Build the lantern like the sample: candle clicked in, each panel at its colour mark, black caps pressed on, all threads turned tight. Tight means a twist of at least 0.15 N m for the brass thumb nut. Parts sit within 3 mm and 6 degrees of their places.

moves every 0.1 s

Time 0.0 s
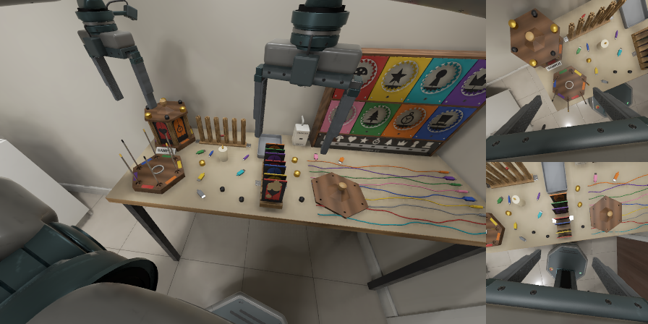C545 R524557322500600500591500458128e602504289 L418560375500600500591500459128e367502308 E524544

R501499498 L501499498
B500503502
B500510506
R499499499 L499499499 B501521511
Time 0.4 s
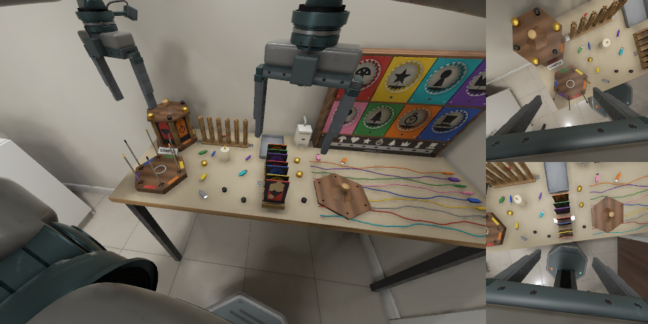C545 R524557322500600500591500458128e602504289 L418560375500600500591500458128e367502309 E524544

B501531516
B501541521
B500548526
B500554529
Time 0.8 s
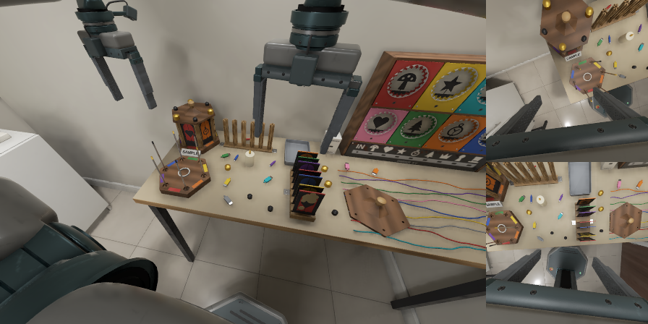C545 R524557321500600500591500458128e604504287 L418560375500600500591500459128e370502308 E524544

B500558531
B500560533
B500560533
B500560532
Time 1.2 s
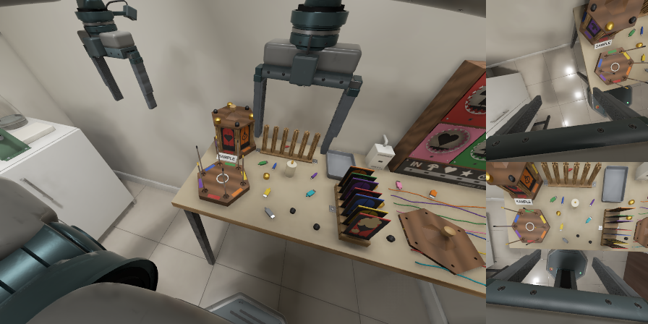C545 R524557321500600500591500458128e605504286 L418560375500600500591500459128e371502308 E524544

B500557531
B500552529
B501545525
B501538520
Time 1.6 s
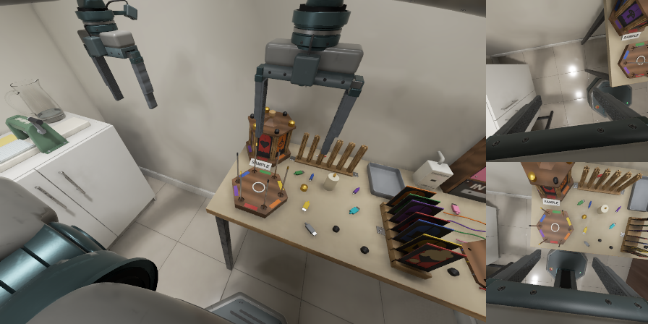C545 R525557321500600500591500458128e605504287 L419560375500600500591499459128e370502308 E524544

B501529516
B500519511
hold
hold
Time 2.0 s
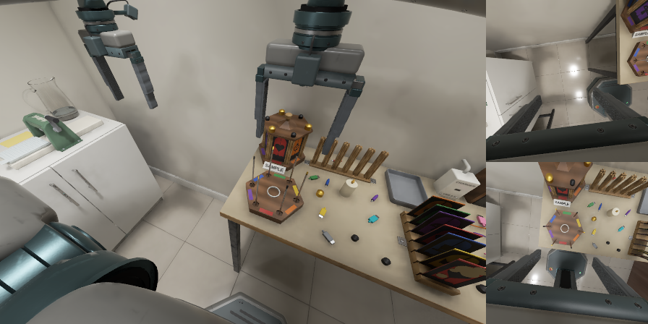C545 R525557321500600500591499458128e603504289 L419560375500600500591499459128e368502308 E524544

hold
hold
hold
hold
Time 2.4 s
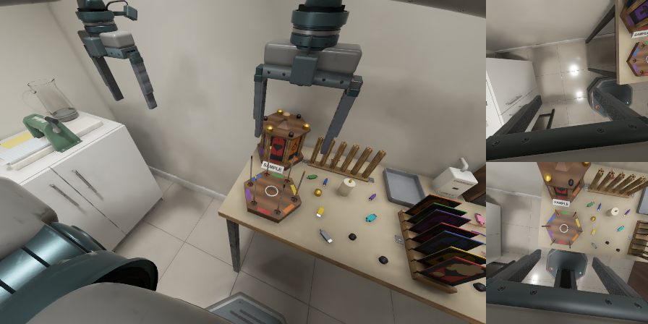C545 R524557322500600500591500458128e602504289 L418560375500600500591500459128e367502308 E524544

hold
hold
hold
hold
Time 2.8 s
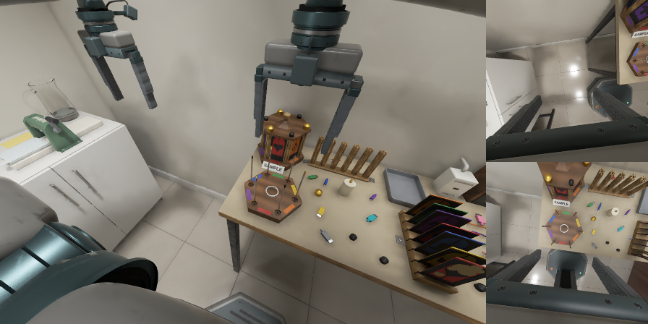C545 R524557321500600500591500458128e602504290 L419560375500600500591500459128e367502308 E524544

hold
hold
E495500
E474499
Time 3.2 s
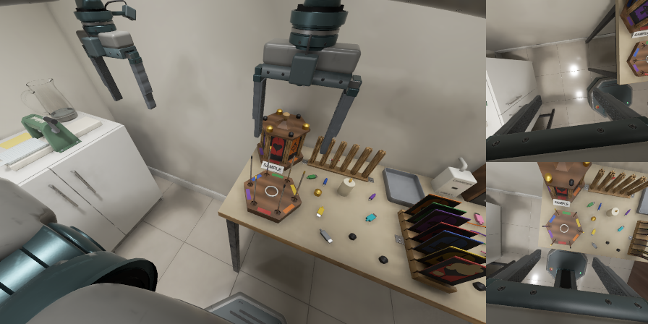C545 R523557322500600500591500459128e601504291 L417560374500600500592500460128e366502306 E523544

E442497
E409495
E389494
E385493
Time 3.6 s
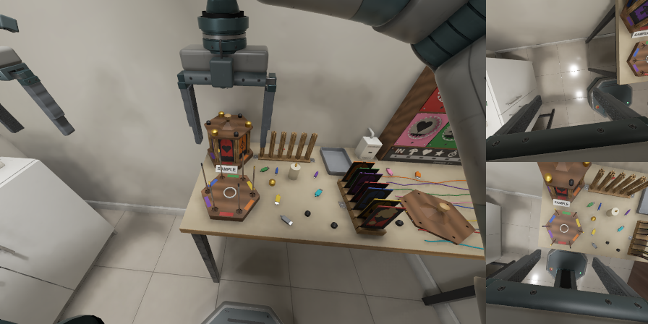C543 R487558324500600500600500496128e570505324 L368561333500600500600500497128e346502252 E501543

E401494
E433496
hold
hold
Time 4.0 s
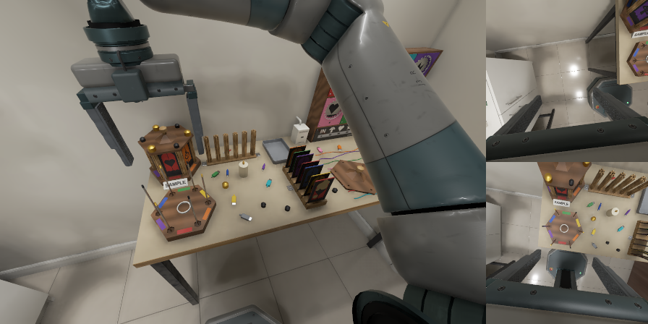C542 R460558317500600500597500525128e540505341 L343561292500600500597500525128e346503207 E485542

hold
hold
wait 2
R508507508
R514515518
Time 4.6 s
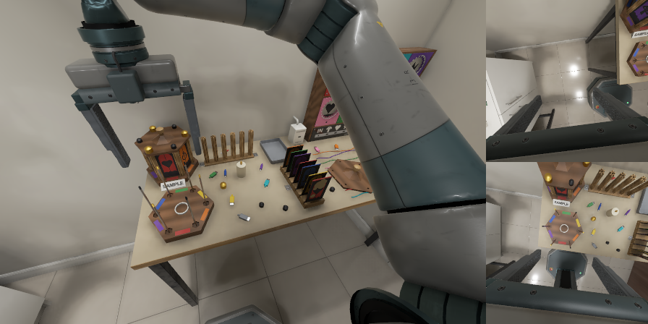C542 R459558317500600500597500526128e539505341 L343561291500600500597500526128e346503206 E484542

R523525530
R528531538
R531535542
R532537544
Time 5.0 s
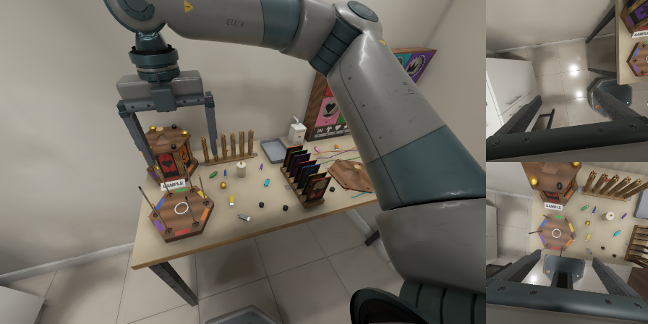C542 R467567328500600500597500526128e549514346 L343561291500600500597500526128e346503206 E484542

R533538544e537531513
R533538544500500500460e537529510
R534538544500500500460e537529508
R534538545501500500460e535531507
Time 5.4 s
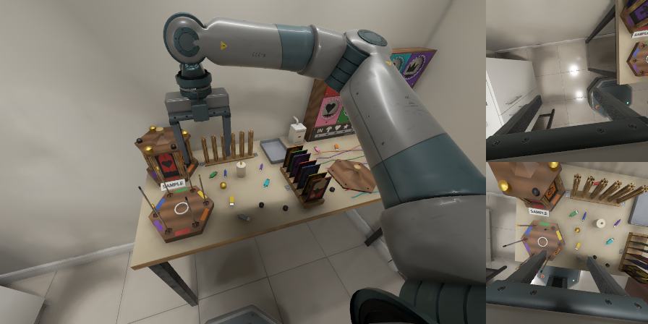C542 R477580342500600499597500526088e561523350 L343561291500600500597500526128e346503206 E484542

R533538545501500500470e534530505
R533538545e531530504
R533538545
R533537545
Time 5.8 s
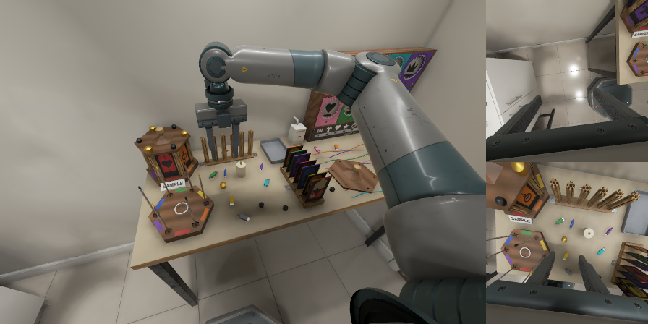C542 R487592356500600499597500526058e572533351 L343561291500600500597500526128e346503206 E484542

R532536542
R529533539
R524527532
R519521525
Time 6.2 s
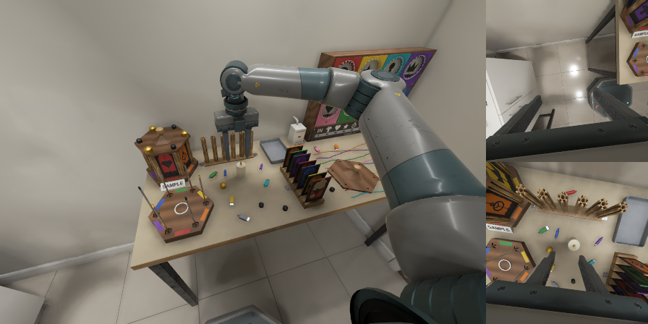C542 R496603369500600499597500526058e579541351 L343561290500600500597500526128e345503206 E484542

R512512515
R507506507
hold
hold
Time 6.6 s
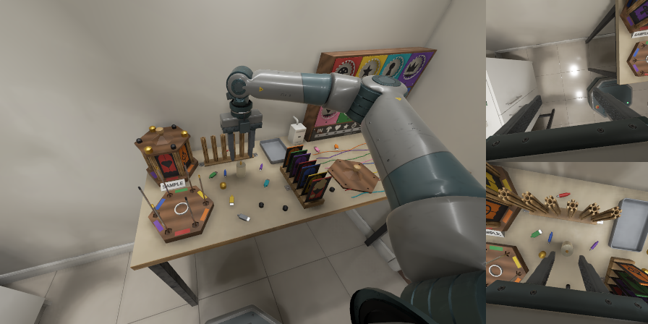C542 R499606373500600500597500526058e581543350 L343561290500600500597500526128e346503206 E484542

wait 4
R502498499
hold
hold
hold
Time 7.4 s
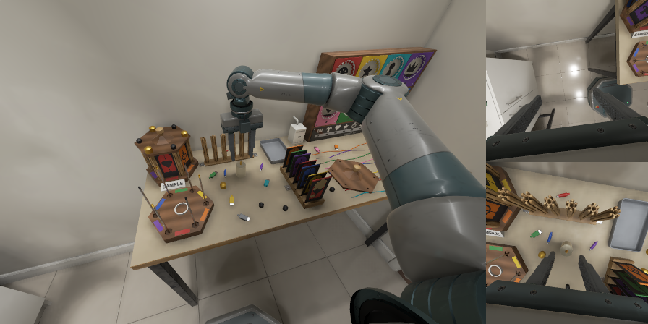C542 R499606373500600500597500526058e581543350 L343561290500600500597500526128e346503206 E484542

R500506501
R498513503
R498522503
R499526502
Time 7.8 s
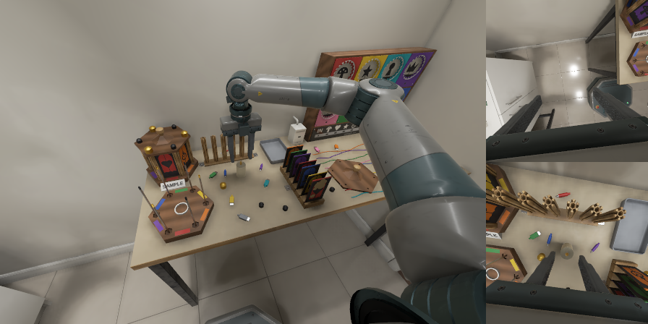C542 R499611374500600500597500526058e581545351 L343561291500600500597500526128e346503206 E484542

R501530500
R501530500
R501525499
R501520499
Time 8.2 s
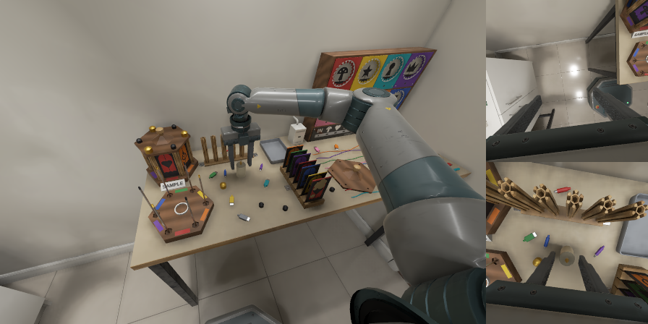C542 R499620374500600500597500526058e581550351 L343561290500600500597500526128e346503206 E484542

R501513499
R501509499
hold
hold
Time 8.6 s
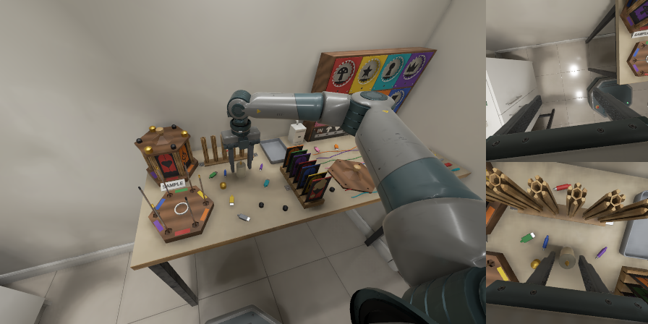C542 R499623374500600500597500526058e581552351 L343561290500600500597500526128e346503206 E484542

hold
R502500500500500500460
R501500500500500500460
R501500500500500500460
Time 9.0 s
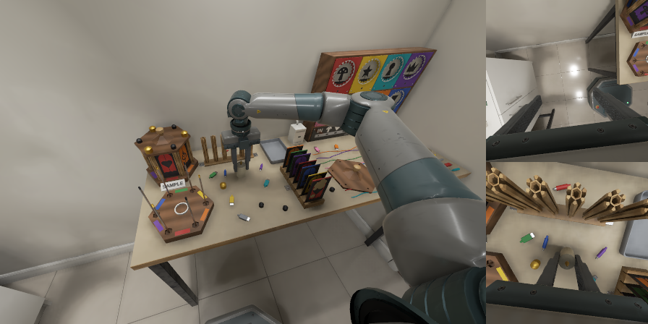C542 R499623374500600500597500526036e581553351 L343561290500600500597500526128e346503206 E484542

R501499499500500500490
R501499499500500500490
R501499499500500500490
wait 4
R500485498e498489500
R498470496500501500500
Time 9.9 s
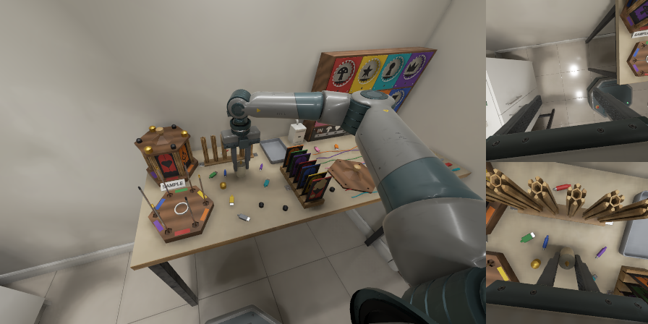C542 R498621374500600500597500526036e580552351 L343561290500600500597500526128e346503205 E484542

R490455489500502500500
R481448481500504500500
R472447473500506500500
R466449468500507500500
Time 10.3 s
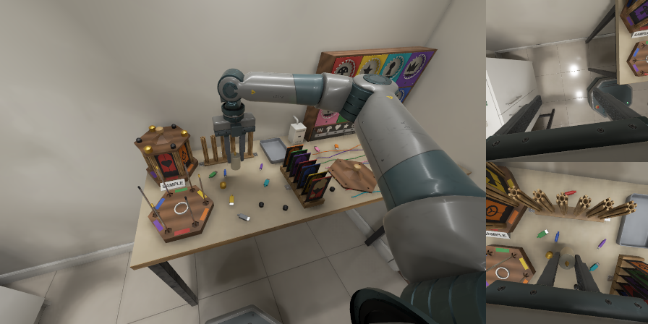C542 R492605368500600500598500521036e576543352 L343561290500600500597500526128e346503206 E484542

R464450464500507500500
R463452463500508500500
R462452462500508500500
R461452462500508501500e460465495
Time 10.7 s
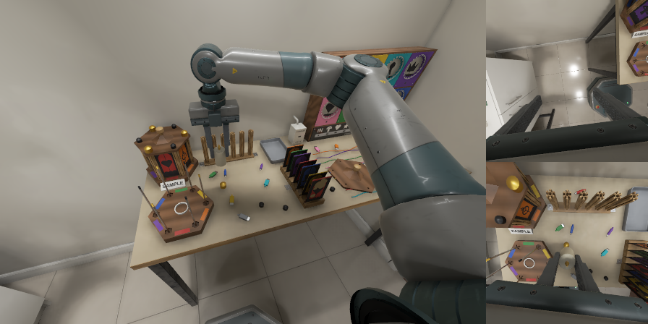C542 R480590357501600500599499513036e565533352 L343561290500600500597500526128e346503206 E484542

R461452462499508501500
R461454462499508501500
R459461460499509500500
R458472458500509500500
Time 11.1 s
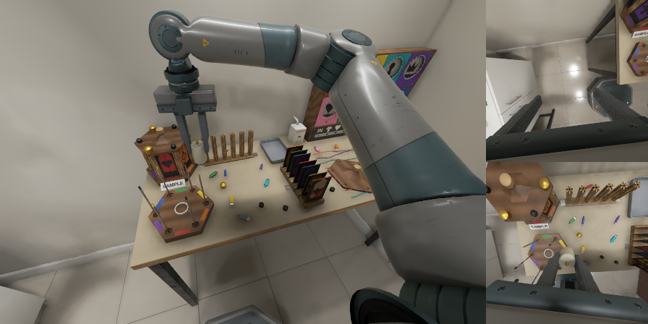C542 R466576345500600500600500503036e552522349 L343561291500600500597500526128e346503206 E484542

R461497461500508500500
R466524466500507500500
R473547473500506501500
R479559478500505501500
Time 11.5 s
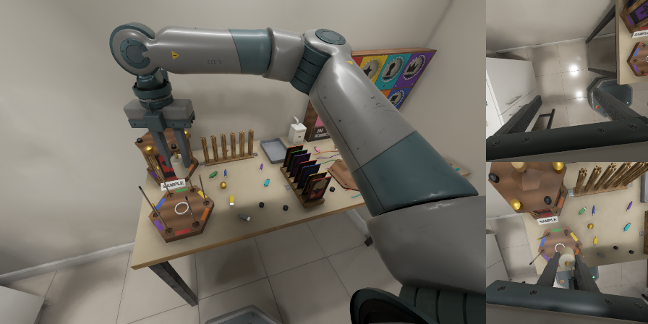C542 R455584335501600500600499495036e540522348 L343561291500600500597500526128e346503206 E484542

R483561482e479532505
R485558484500503501500e481531504
R488548486e483525502
R491537489500502500500
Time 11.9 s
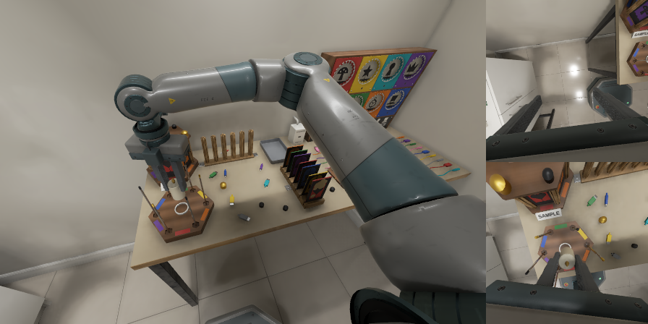C542 R450602330500600500600500492036e533531350 L343561291500600500597500526128e346503206 E484542

R495523493
hold
hold
hold
